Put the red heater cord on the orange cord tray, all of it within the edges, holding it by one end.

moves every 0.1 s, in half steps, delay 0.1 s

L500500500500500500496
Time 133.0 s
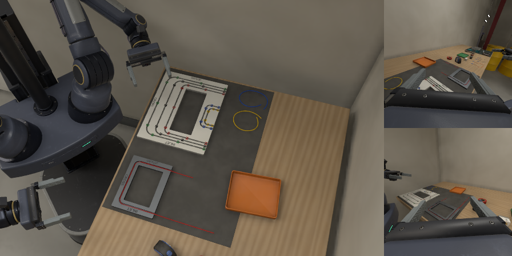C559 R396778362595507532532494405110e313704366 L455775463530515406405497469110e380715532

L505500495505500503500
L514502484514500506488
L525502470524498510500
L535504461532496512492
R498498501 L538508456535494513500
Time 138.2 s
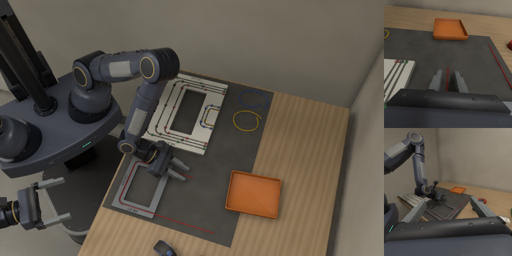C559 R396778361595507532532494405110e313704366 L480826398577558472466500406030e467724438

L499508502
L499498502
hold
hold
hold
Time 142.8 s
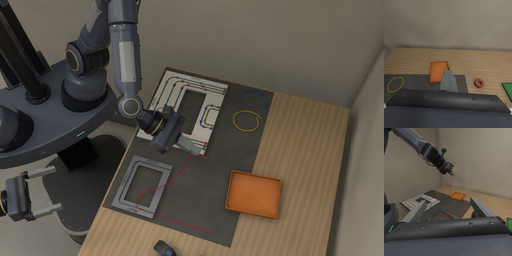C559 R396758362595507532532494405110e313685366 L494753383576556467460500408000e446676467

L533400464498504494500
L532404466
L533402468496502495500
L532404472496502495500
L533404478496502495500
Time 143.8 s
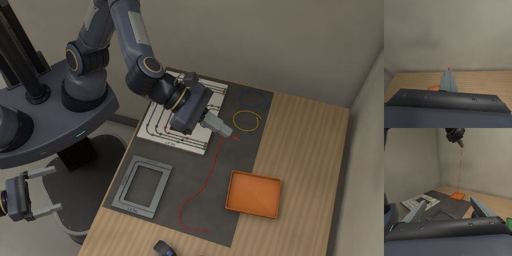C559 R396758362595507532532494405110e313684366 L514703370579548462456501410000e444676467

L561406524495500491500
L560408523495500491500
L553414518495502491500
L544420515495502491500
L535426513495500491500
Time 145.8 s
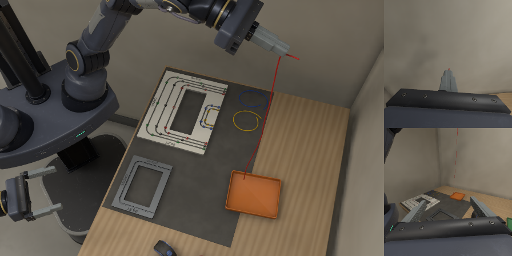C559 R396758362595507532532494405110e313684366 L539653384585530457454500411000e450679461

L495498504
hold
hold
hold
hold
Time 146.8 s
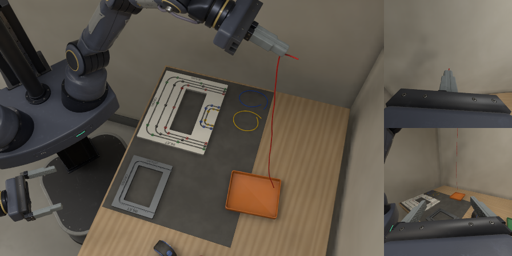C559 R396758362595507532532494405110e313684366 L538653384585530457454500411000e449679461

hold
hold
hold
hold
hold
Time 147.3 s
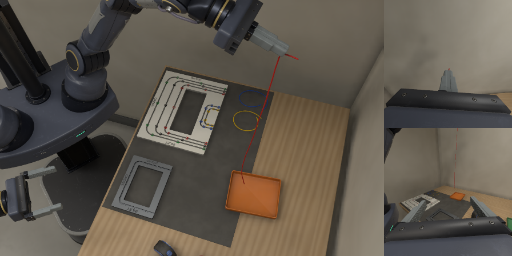C559 R396758362595507532532494405110e313684366 L538653384585530457454500411000e449679461

hold
L508506508
L520514513501500502500
L534520517
L542522517501500502500
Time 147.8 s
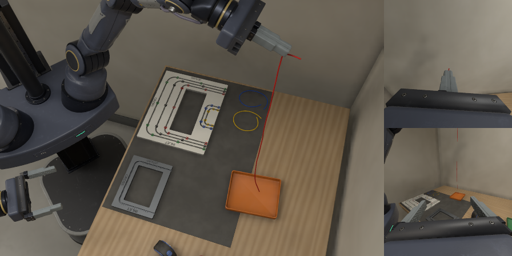C559 R396758362595507532532494405110e313684366 L541654386585531457454500411000e450680462

L550526517501500502500
L556532513501500502500
L559542502501500504500
L550550486503500503500
L531560464503500503500
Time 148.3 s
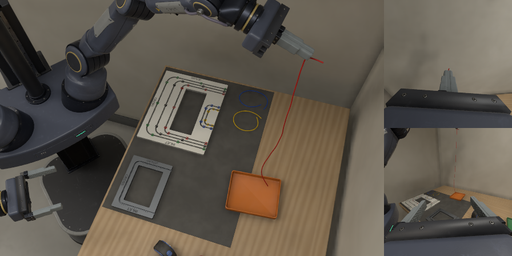C559 R396758362595507532532494405110e313684366 L554662389584533457454500411000e457685459

L511562451503498503500
L487564437502498506500
L464566431
L443560437501500504500
L427552446503498503500
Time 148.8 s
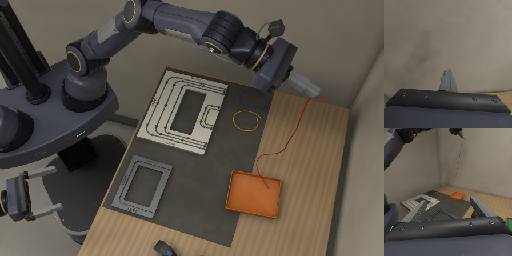C559 R396758362595507532532494405110e313684366 L556679374583538458455500411000e460689453

L415546457503498503500
L406544470
L403544494501500504500
L409542517
L424544540501498504500
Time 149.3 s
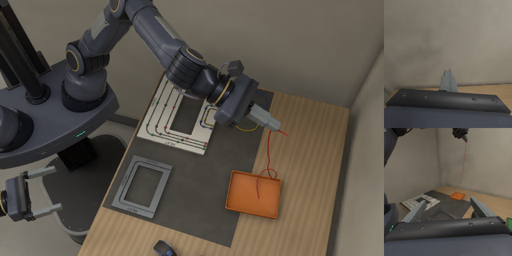C559 R396758362595507532532494406110e313684366 L535692365582540460456500410000e452681458

L446544559501498504500
L471546573
L493546585503498503500
L517542584504498505500
L536540575
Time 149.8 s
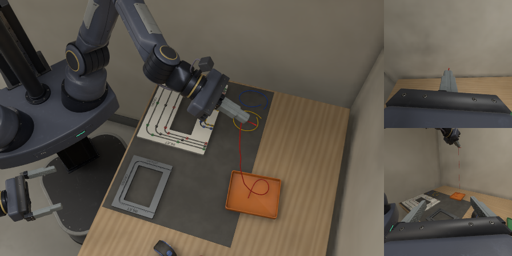C559 R396758362595507532532494406110e313684366 L523704380582542461457500410000e442674474

L555542563501498504500
L569544547
L582544525501498504500
L585546505
L583548485501498502500
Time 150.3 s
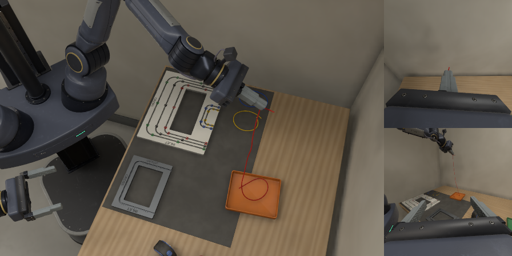C559 R396758362595507532532494405110e313685366 L538716394581545463458500409000e443675476

L578550468
L569552451502498501500
L557552443
L535548432501498502500
L519548426
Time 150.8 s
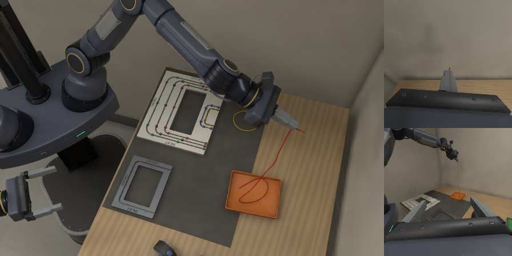C559 R396758362595507532532494405110e313684366 L558729385581548465460500409000e459686463

L496544426500498500500
L479544433500498500500
L460540440501498502500
L448540454
L433544467501498502500
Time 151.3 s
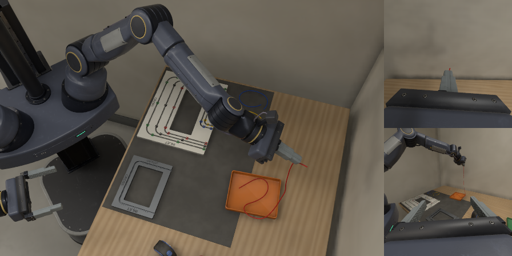C559 R396758362595507532532494405110e313684366 L557742367580549467461500408000e464695448

L422548482501498504500
L415550495
L415552507501500504500e482482501
L419556523e488484508
L427558535501498504500
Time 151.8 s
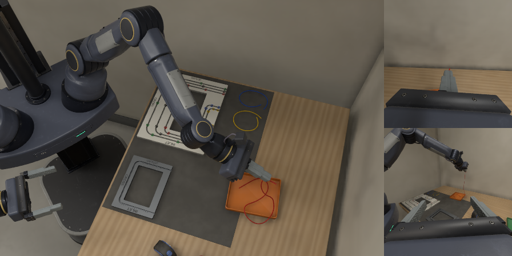C559 R396758362595507532532494406110e313684366 L538755362579551468462500407000e458691444

L437562549503498503500
L450562558501500504500
L469558569501500504500
L486554577501500504500
L502552582
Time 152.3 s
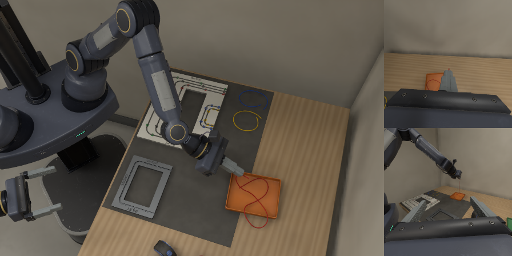C559 R396758362595507532532494406110e313684366 L523771374578554468463500407000e457688449

L516548585501500502500
L528548586501500504500
L537548579501502504500
L543548563
L541550542502502501500
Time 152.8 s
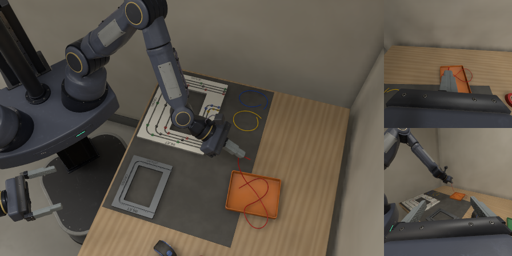C559 R396758362595507532532494406110e313684366 L528784396577556469462500407000e462689458

L538550518
L533546493501502502500
L525542470501502502500
L519540455501502502500
L513538444501502502500
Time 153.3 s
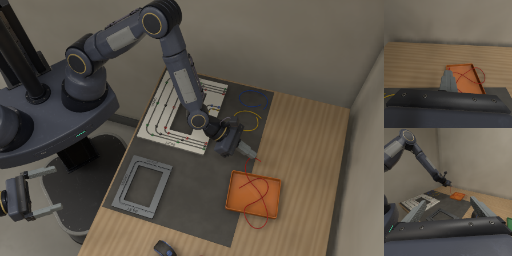C559 R396758362595507532532494405110e313684366 L538797398575558468461500408000e470699457

L507538444501502502500
L503542443501504502500
L499546446501504502500
L499548451501504502500
L500548454
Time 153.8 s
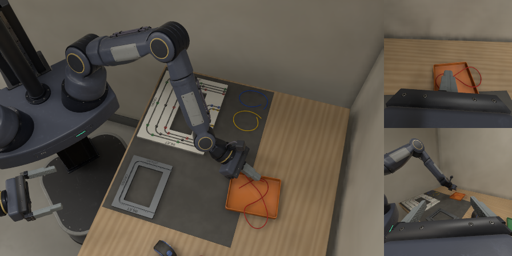C559 R396758362595507532532494405110e313684366 L540808383573559467458500409000e475711445

L504546462501504502500
L506542469
L511534474501504502500
L513526473
L516514477500504500500
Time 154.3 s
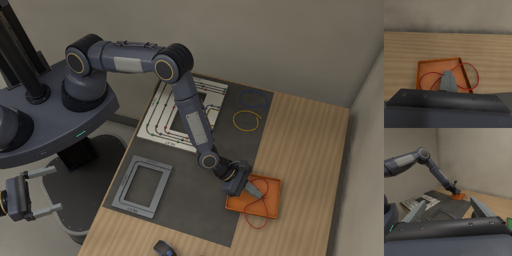C559 R396758362595507532532494405110e313684366 L542820373571561465456500410000e477723437

L511506480
L507500490
hold
hold
hold
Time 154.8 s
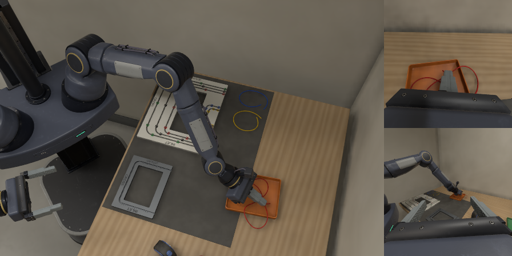C559 R396758362595507532532494405110e313684366 L545823369570561464454500411000e477727434

L498480507
L494460510e488464503
L493432512
L491414513499498498500
L492400515499494496500
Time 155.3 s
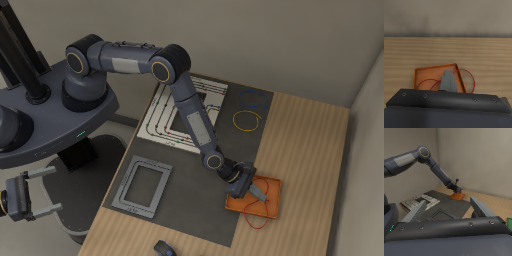C559 R396758362595507532532494405110e313684366 L544813371571561464454500411000e475720435

L489398513499492496500
L489396511499492496500
L491394511499492496500
L491388513496490495500
L491386513496490495500
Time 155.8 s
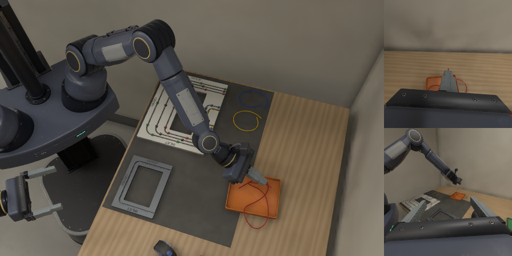C559 R396758362595507532532494406110e313684366 L542786374575558468460500408000e465701440

L491386519498490492500
L492388523498490492500
L490388532498492492500
L490388538498496492500
L485386544498498492500
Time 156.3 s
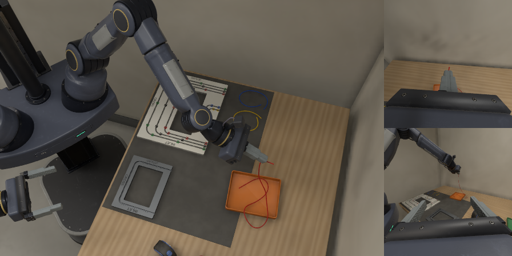C559 R396758362595507532532494406110e313684366 L540757380581552472468500405000e455686449

L481390545496498493500
L475398542496498493500
L469404538498500492500
L461412530498500494500
L456416527498500494500
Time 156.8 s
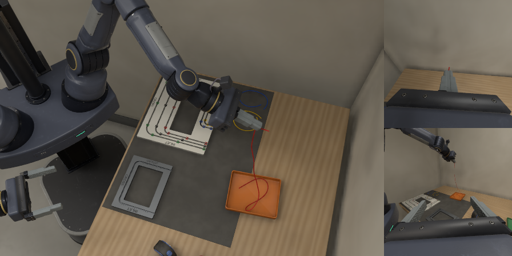C559 R396758362595507532532494406110e313684366 L533730390584546472468500405000e444675466

L452418522
L455424519499500496500
L467436516
L480454516499500498500
L487472514
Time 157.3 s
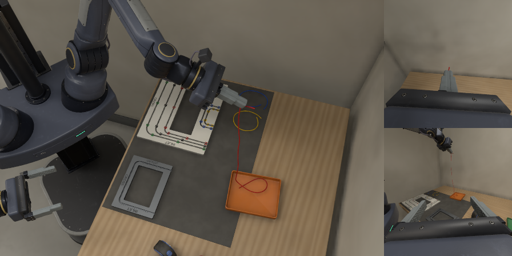C559 R396758362595507532532494406110e313685366 L523711395586543471468500405000e435671478

L492490508
L496512495
L501530481
L507542465501500502500
L513542457
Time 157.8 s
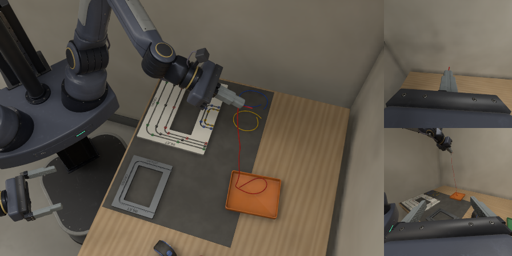C559 R396758362595507532532494405110e313685366 L522713393586543471468500405000e435671478

L524538452501500502500
L534536451
L544532457501500502500
L552528463
L556528472501500502500
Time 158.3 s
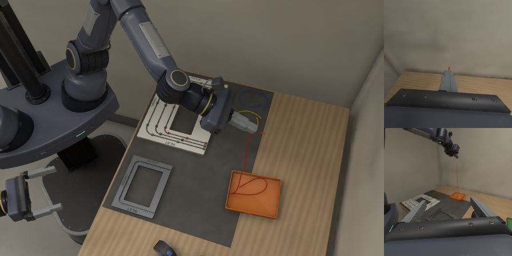C559 R396758361595507532532494405110e313684366 L531723381585545472468500405000e443675464

L554530479
L554536487501500502500
L550538492
L542538503501500502500
L536540511501500502500
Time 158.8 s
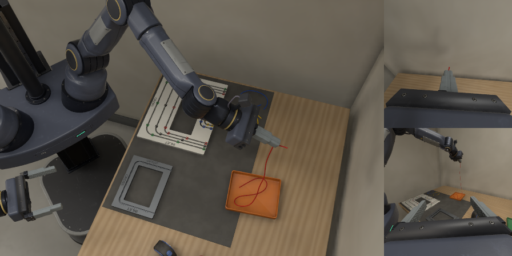C559 R396758362595507532532494405110e313684366 L546733376584546472468500405000e451682454

L533540520501500502500
L527542523501500504500
L521544529
L513548530501500504500
L502550529e503504495
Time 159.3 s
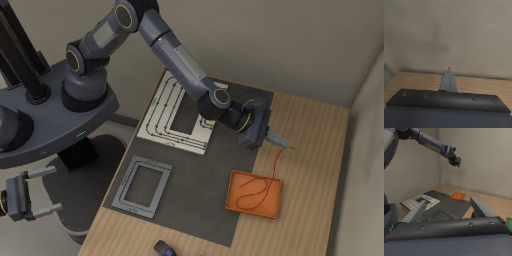C559 R396758362595507532532494405110e313684366 L553745382583549473468500405000e456686452

L492548525501500504500e498500494
L479550521501502504500
L468554517501502504500
L459554509501502504500
L452556501501502504500
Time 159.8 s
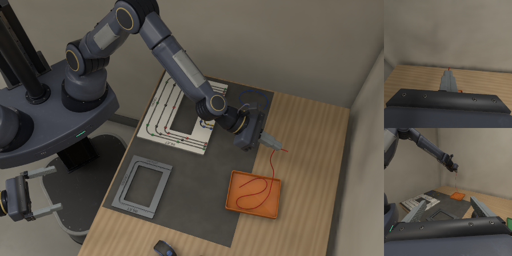C559 R396758362595507532532494405110e313684366 L549758387581552472467500405000e456686452

L448556492501504504500
L446554486501504504500
L448550484501504504500
L451546481503504503500
L453542474
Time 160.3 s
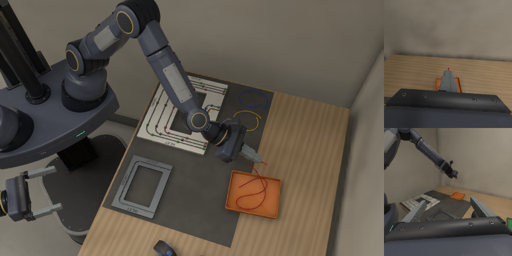C559 R396758362595507532532494405110e313684366 L536773383578555470464500407000e457687449

L458540468501504504500
L464538460
L469538457501504502500
L479540454501504502500
L488544456501504504500
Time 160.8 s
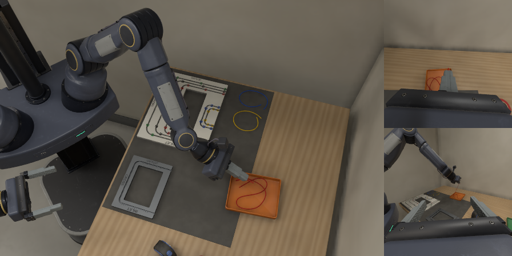C559 R396758362595507532532494405110e313684366 L527783373576557468461500408000e458692442

L499544465501504502500
L506542477501504502500
L515540494501504502500
L522540504501504502500
L528542517501504502500
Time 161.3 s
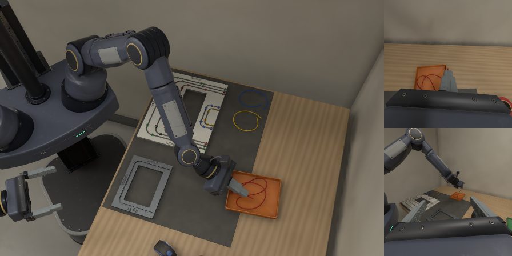C559 R396758362595507532532494405110e313684366 L528795367573559466458500409000e462701434

L531542522501504502500
L533546530501504502500
L533552534501504502500
L529554537
L529558536500502500500
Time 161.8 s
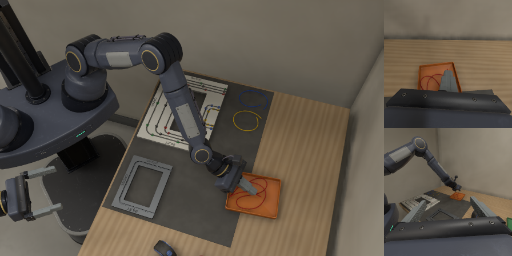C559 R396758362595507532532494405110e313684366 L537808373571561465455500411000e470710436

L525552528500502500500
L521546523
L522538521500502500500
L521530517
L516518514
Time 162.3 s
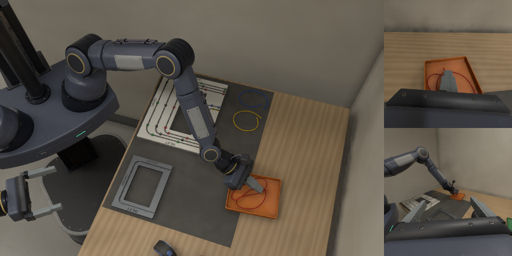C559 R396758362595507532532494405110e313684366 L543821380570561464454500411000e477721441

L511508511
hold
L501500504
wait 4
L498496501
L498496499
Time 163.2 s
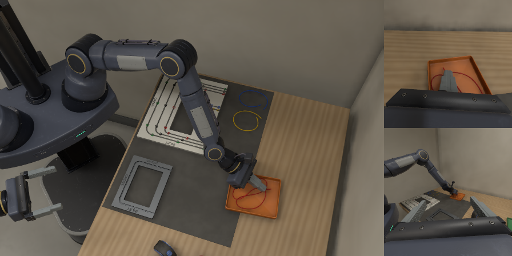C559 R396758362595507532532494405110e313684366 L546823382570561464454500411000e479724443

hold
hold
hold
L499498502500500500520
hold
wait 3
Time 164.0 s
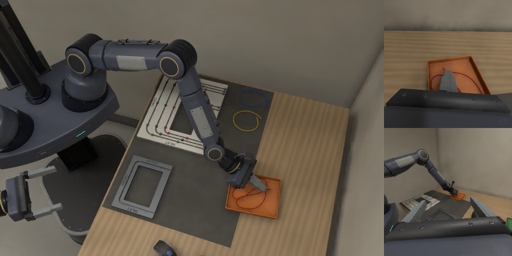C559 R396758362595507532532494405110e313684366 L546823381570561464454500411000e479724442

hold
hold
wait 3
L498488501
L498474501
L495460504e484466496
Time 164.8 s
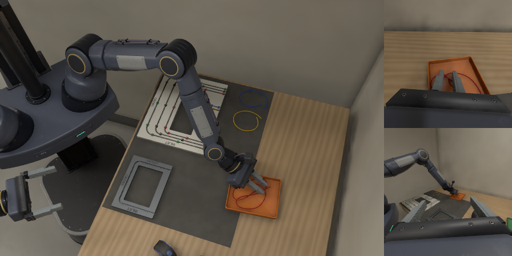C559 R396758362595507532532494405110e313684366 L546821381570561464454500411020e479723442

L491450507500500500515
L486434508
L480422512500500500533
L473420516
L466420518500500500540
